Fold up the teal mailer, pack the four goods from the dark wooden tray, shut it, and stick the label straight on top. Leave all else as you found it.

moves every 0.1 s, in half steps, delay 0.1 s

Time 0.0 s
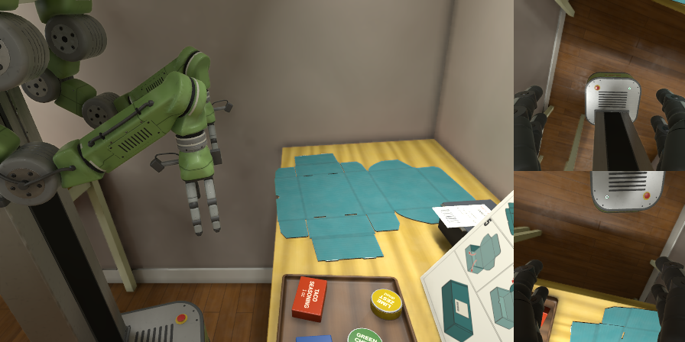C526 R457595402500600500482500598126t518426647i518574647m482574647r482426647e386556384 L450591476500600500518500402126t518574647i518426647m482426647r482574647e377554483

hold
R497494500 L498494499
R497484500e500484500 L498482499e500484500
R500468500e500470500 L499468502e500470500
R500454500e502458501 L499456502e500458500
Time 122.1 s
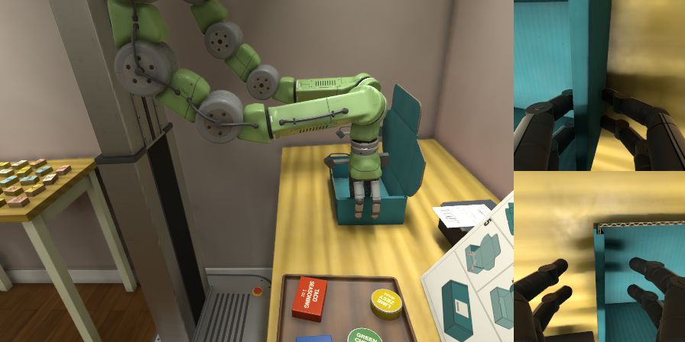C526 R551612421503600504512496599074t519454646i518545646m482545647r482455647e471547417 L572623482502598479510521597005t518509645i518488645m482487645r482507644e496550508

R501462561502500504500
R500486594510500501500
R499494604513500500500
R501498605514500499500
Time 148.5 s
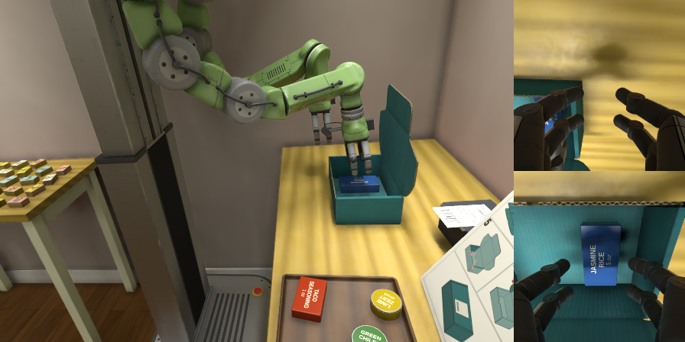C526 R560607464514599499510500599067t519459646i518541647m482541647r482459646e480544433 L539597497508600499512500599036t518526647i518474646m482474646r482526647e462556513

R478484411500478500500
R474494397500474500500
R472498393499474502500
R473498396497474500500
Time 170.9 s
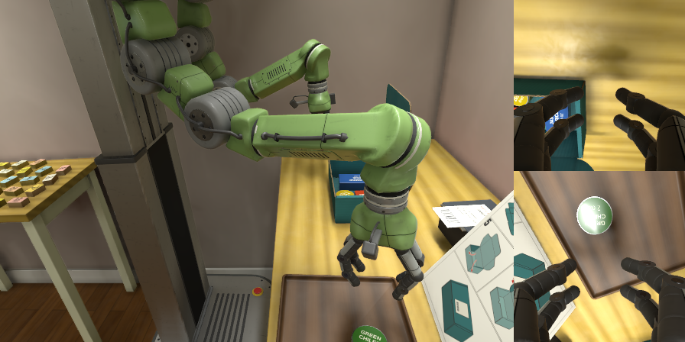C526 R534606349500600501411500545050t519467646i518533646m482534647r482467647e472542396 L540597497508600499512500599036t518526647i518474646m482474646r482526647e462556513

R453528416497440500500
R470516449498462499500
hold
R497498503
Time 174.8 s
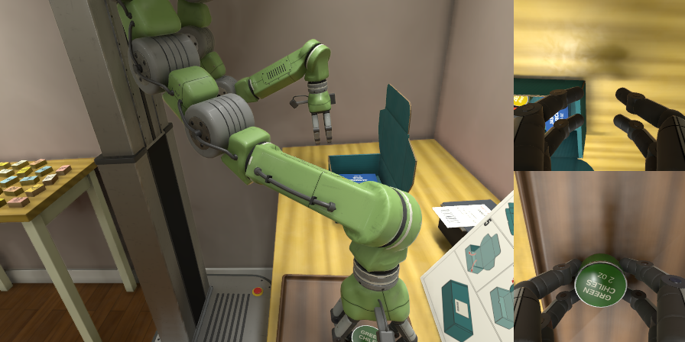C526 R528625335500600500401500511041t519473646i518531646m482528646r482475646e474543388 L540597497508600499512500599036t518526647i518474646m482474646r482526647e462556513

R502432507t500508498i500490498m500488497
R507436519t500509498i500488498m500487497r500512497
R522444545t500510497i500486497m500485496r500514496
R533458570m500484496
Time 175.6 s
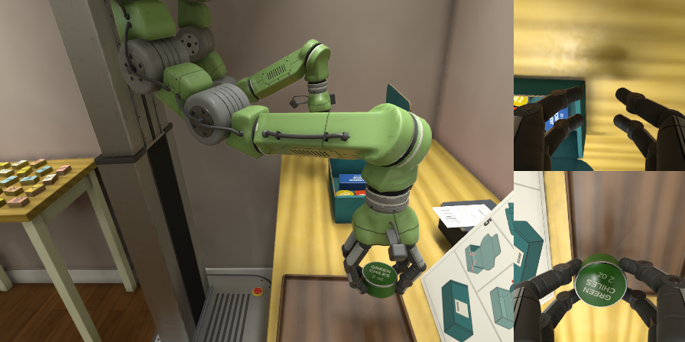C526 R537605354500600499401500512041t519473646i518530646m482527646r482476646e473541397 L540597497508600499512500599036t518526647i518474646m482474646r482526647e462557513

R530480598
R523490603
R520494603
R519496605
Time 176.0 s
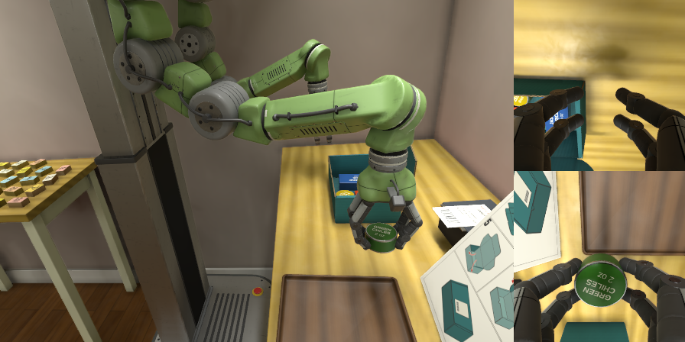C526 R545601375500600499401500511041t519473646i518530646m482527646r482476646e473541405 L539597497508600499512500599036t518526647i518474646m482474646r482526647e462557513

R519496605
R516496605
R516496605
R517496604
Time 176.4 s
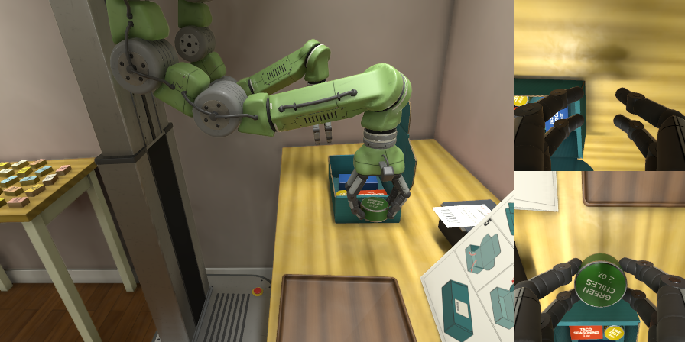C526 R549600398500600499401500512041t519473646i518530646m482527646r482476646e473542412 L540597497508600499512500599036t518526647i518474646m482474646r482526647e462557513

R517494604
R516496602
R515502594
R512514578
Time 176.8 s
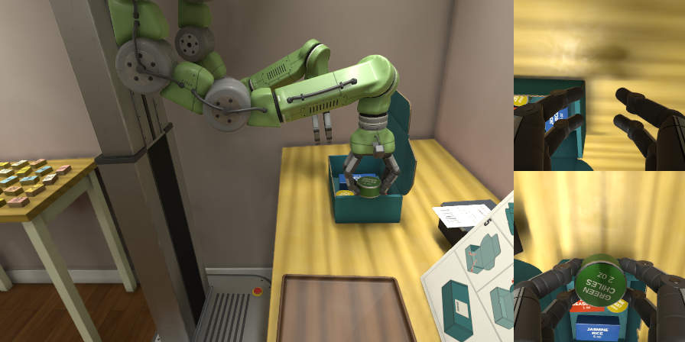C526 R553600421500600499401500512041t519473646i518530646m482527646r482476646e476542418 L540597497508600499512500599036t518526647i518474646m482474646r482526647e462557513

R507536548
R502556520
R499566504
R498568499
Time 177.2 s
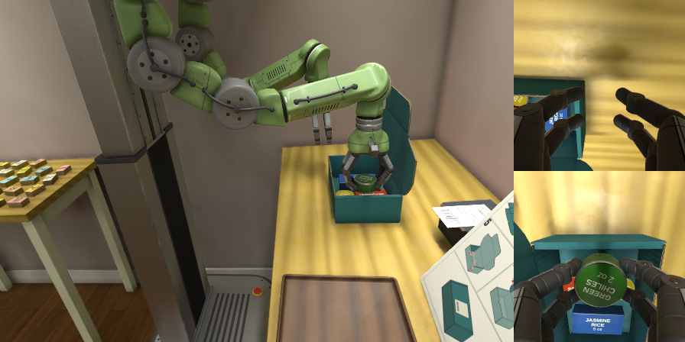C526 R555608432500600499401500512041t519473646i518530646m482527646r482476646e479544422 L540597497508600499512500599036t518526647i518474646m482474646r482526647e462557513

R497562497
R497550497
R497536497
R497524497
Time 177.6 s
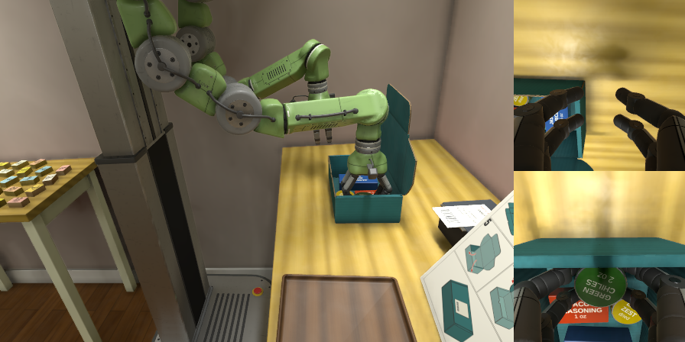C526 R555623433500600499401500511041t519473646i518530646m482527646r482476646e480546422 L540597497508600499512500599036t518526647i518474646m482474646r482526647e462557513

R498510499
R498502499
hold
hold
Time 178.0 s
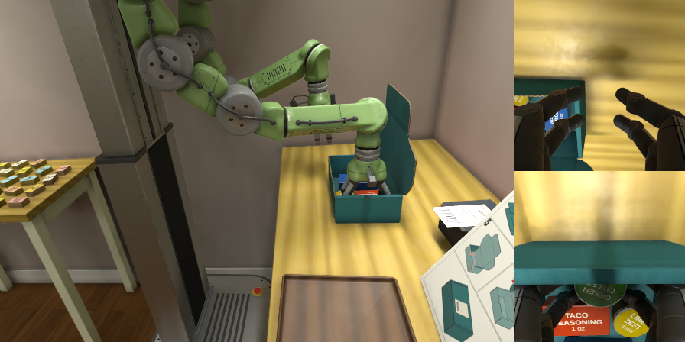C526 R555625432500600499401500511041t519473646i518530646m482527646r482476646e480547422 L540597497508600499512500599036t518526647i518474646m482474646r482526647e462557513

Rt499508498i500489497m500489497r500511497
Rt500503499i500496499m500496499r500504499
Rt500499500i500501500m500501500r500499500
Rt500499500i500501500m500501500
Rt500498500i500502500m500502500r500498500
Rt500498500i500502500m500502500r500498500
Rt500495500i500505500m500505500r500493500
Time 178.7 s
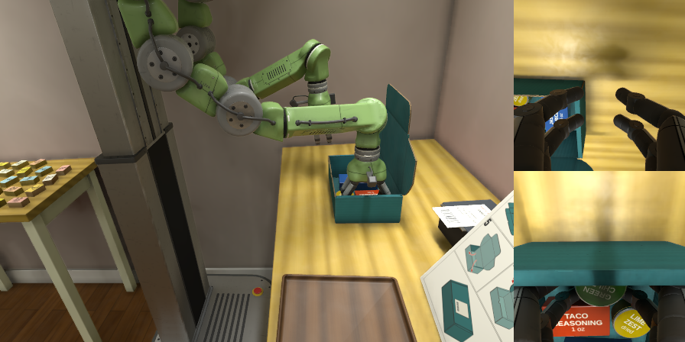C526 R555625432500600499401500512045t519471646i518532646m482529646r482474647e480547422 L540597497508600499512500599036t518526647i518474646m482474646r482526647e462557513

Rr500493500
Ri500502500m500503500
Rt499498500i500499500r500497500
Ri500498500
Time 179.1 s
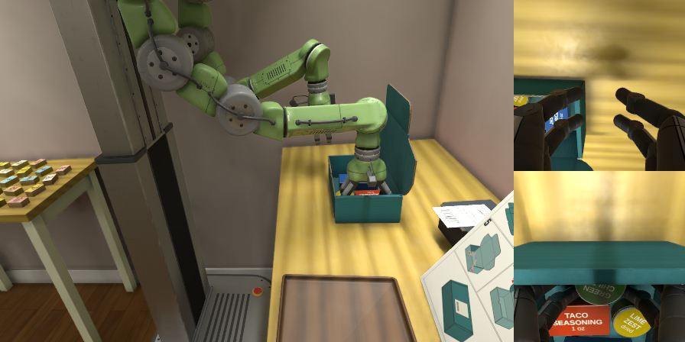C526 R555625432500600499401500512054t519467646i518536646m482534646r482467647e480547422 L539597497508600499512500599036t518526647i518474646m482474646r482526647e462557513

hold
hold
R497460500t500505500i500495500m500495500r500505500
R498420499
R500404500t500505500i500495500r500505500 L498498499500502500500
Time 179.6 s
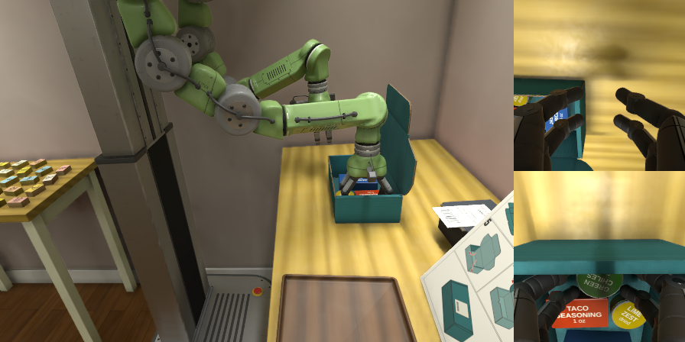C526 R555617432500600500401501511047t518469646i518532646m482531646r482469647e478546422 L540597497508600499512500599036t518526647i518474646m482474646r482526647e462557513

R497408497t500505500i500495500m500495500r500505500 L500496500500506500500
R498416490i500495500 L510488501502520501500
R498428480r500504499 L521478500503536503500
R500438472t500506499i500491498m500491498r500509498 L531472500503552505500
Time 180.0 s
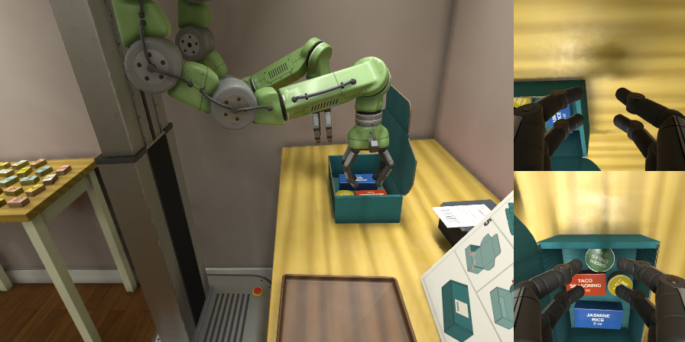C526 R555601431501600500401501512038t518474646i518527646m482527646r482473647e478543421 L541595497507600499523499597036t518526647i518474646m482474646r482526647e464556513

R500446466499502502500t501500500i500499500m500499500r500501500 L537466502505564507500
R498450465t500499501r500498501 L540462502505568507500
R497450466m500504501 L538462501503568505500
R496450465 L537462500502568504500
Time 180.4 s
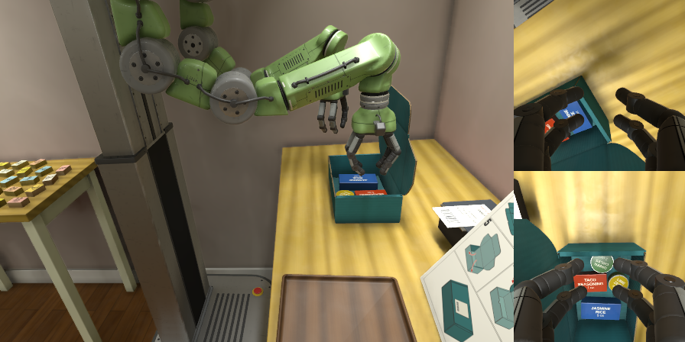C526 R555589424500600499401501512034t519475647i518525646m482524646r482476646e478539419 L550588498502600500564499577036t518526647i518474646m482474646r482526647e475551511

R496452465t500500499 L537460500503570503500
R497456466t500500499 L536460501502570501500
R499458467 L536458501500570500500
R499460467500498500500 L536458501500568497500
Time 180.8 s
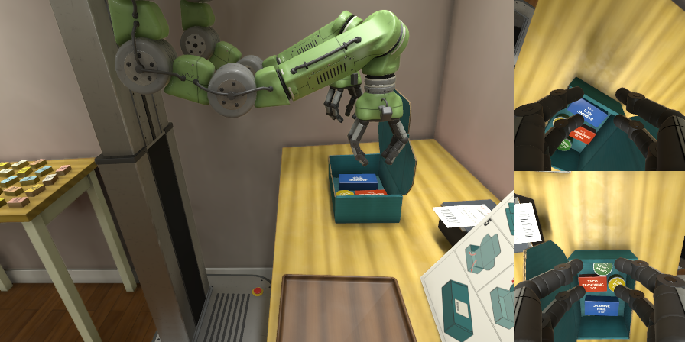C526 R555579416500600499401500512035t518474646i518525646m482526646r482474647e479535417 L558580498499600500594500534036t518526647i518474646m482474646r482526647e485542510

R500460469 L537458502500566497500
R510464472 L543464499501558498500
R526470478 L551470496500544500500
R553480484 L564480489500526500500e562460489
